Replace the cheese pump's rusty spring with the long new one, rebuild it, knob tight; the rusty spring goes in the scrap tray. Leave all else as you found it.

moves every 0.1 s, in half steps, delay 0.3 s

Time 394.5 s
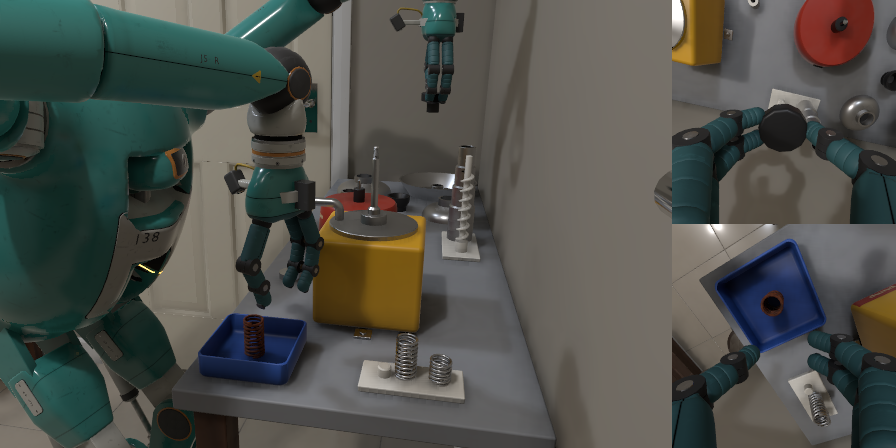C518 R491564395500600500550500587044t500469645i512530647m488530647e436498347 L544516492500600500498500600034t500526645i512475646m488475646e493467546

R588500478498466500500
R582502478498468498500e548508538
R562504483500476498500
R543504488500484498500
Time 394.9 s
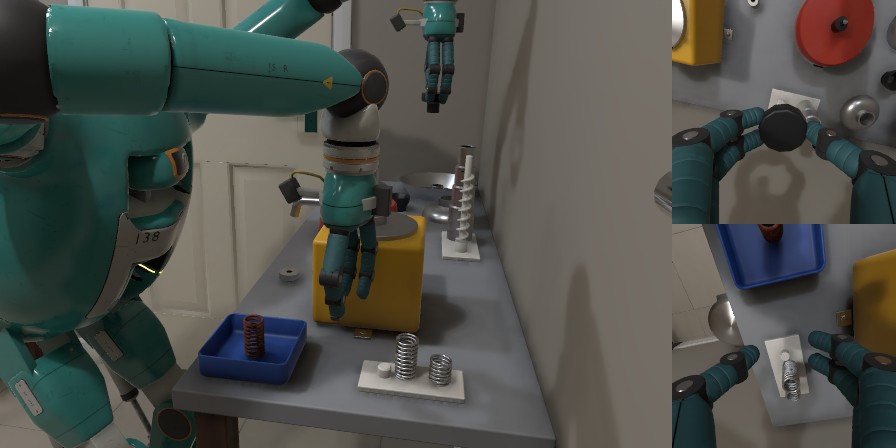C518 R510564390499600501526500596044t500469645i512530647m488530647e447502354 L544516491500600500498500600034t500526645i512475646m488475646e493467546

R521504493
hold
R500500500
hold
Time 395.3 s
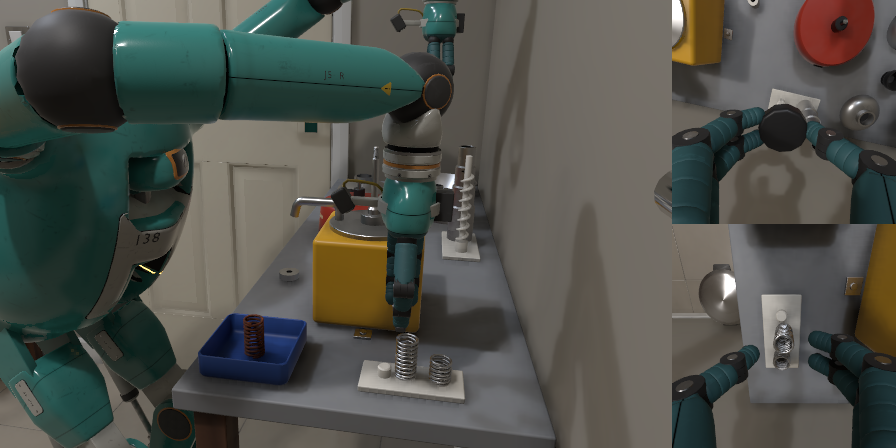C518 R523564387500600500510500599044t500469645i512530647m488530647e453504359 L544516491500600500498500600034t500526645i512475646m488475646e493468546

R500502500t500503500i500497500m500497500
R502514500t500504499
R502528500t500502500
R502538500t500504499i500497499m500497499
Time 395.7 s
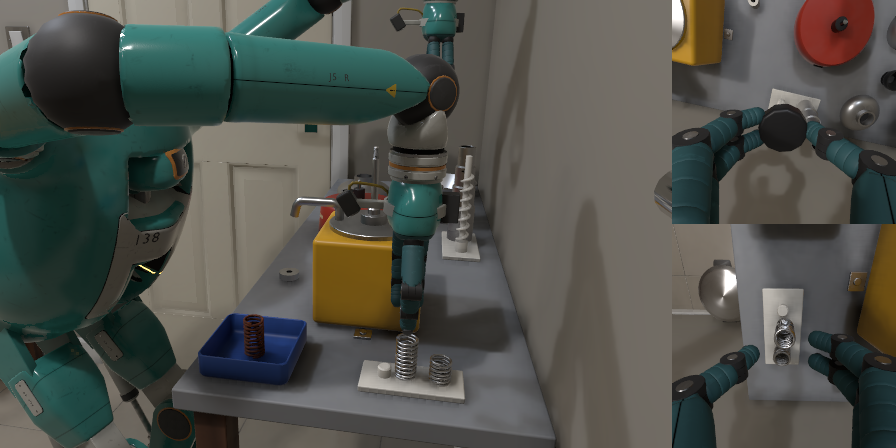C518 R523565387500600500510500599043t500469645i512529647m488530647e453504359 L544516492500600500498500600034t500526645i512475646m488475646e493468546

R502540500500498500500t500500501i500499500m500499500
R500538500i500501500
R500530500i500501500m500501500
R500518500i500501500
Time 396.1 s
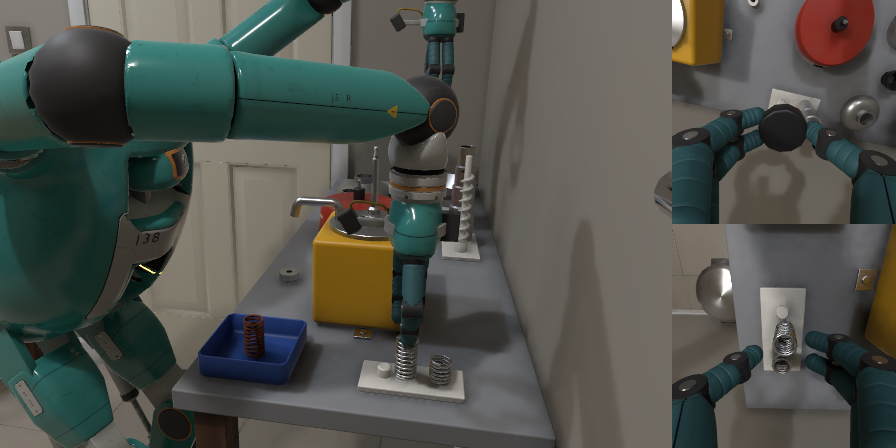C518 R523572386500600500510500599036t500473645i512526646m488526646e454507359 L544516492500600500498500600034t500526645i512475646m488475646e493468546

hold
hold
Rt500505499i500497500m500496500
Rt500506499i500496500
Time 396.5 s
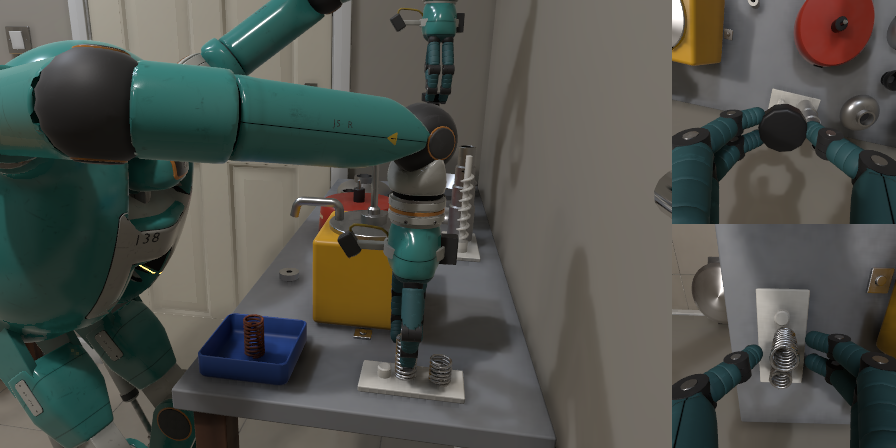C518 R523576386500600500510500600038t500472646i512527646m488527646e454509359 L544516492500600500498500600034t500526645i512475646m488475646e493468546

Ri500496500m500496500
Rt500505500i500496500m500496500
Rt500504500i500496500m500496500
Rt500504500i500496500m500496500
Rt500504500i500496500m500496500
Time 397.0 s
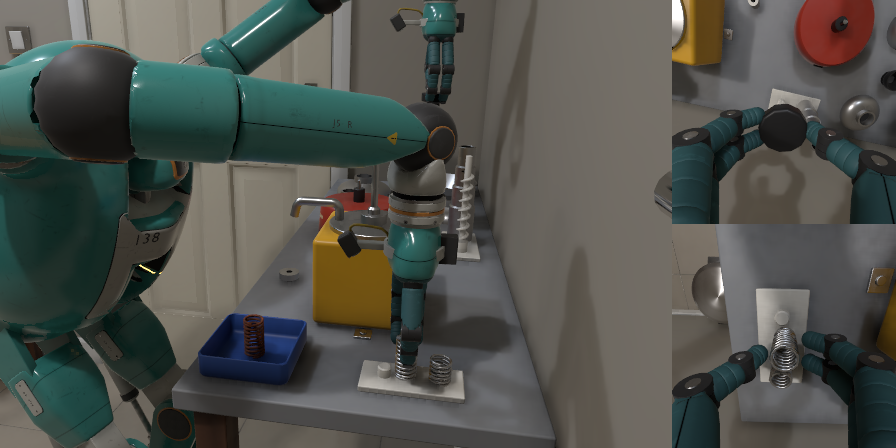C518 R523576386500600500510500600029t500477645i512523646m488523646e454509359 L544516491500600500498500600034t500526645i512475646m488475646e493468546

Rt500504500i500496500m500496500
Rt500499500i500496500m500496500
Rt500501500i500500501m500499500
Rt500506498i500497499m500497499
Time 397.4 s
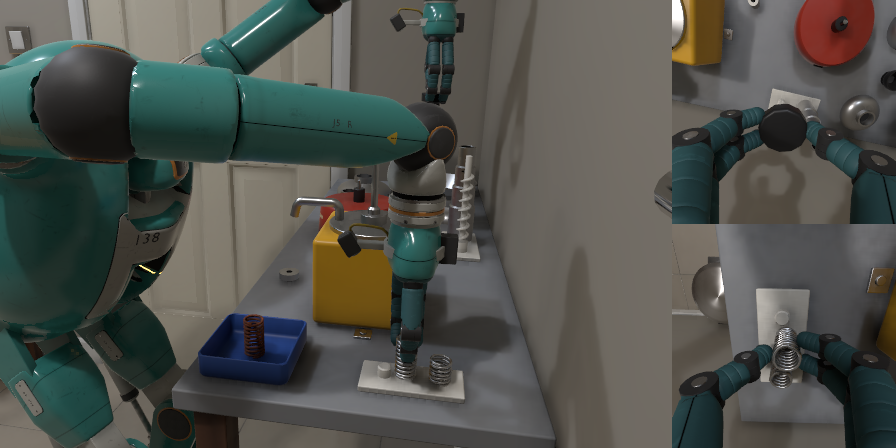C518 R523576386500600500510500600020t500482645i512519646m488519647e454509359 L544516492500600500498500600034t500526645i512475646m488475646e493468546

Rt500511496i500495498m500495498
Rt500513495i500492497m500492497
Rt500511496
R498498500i500491497m500491497
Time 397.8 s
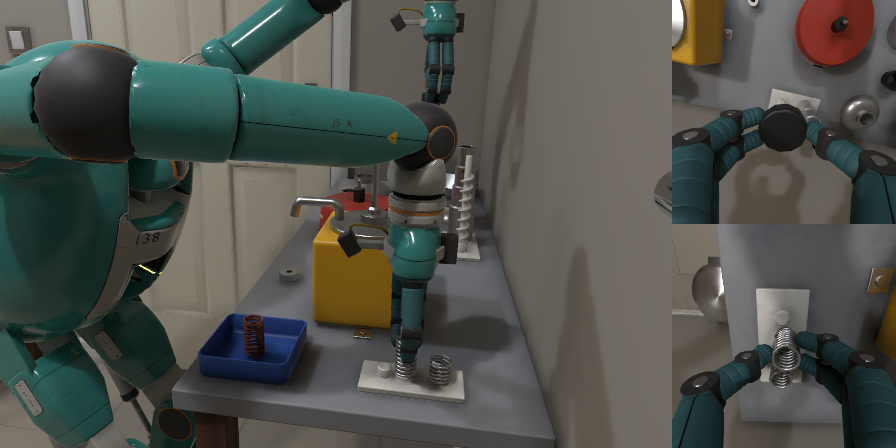C518 R523576386500600500510500600018t500483645i512518647m488518647e454509359 L544516491500600500498500600034t500526645i512475646m488475646e493468546

R500484500
R500466500500502500500
R500444500500506500500e496470503
R500426500500510500500e499462506
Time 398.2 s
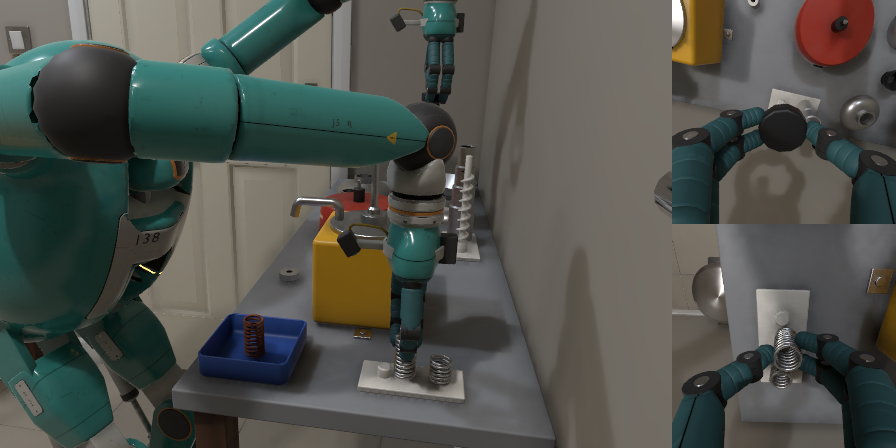C518 R523575386500600500510500600017t500484645i512518646m488518646e454509359 L544516491500600500498500600034t500526645i512475646m488475646e493468546

R502408500500514500500e497456508
R502402500500516500500e498456512
R502396502500516500500e498456514
R501396504500516500500e499454518
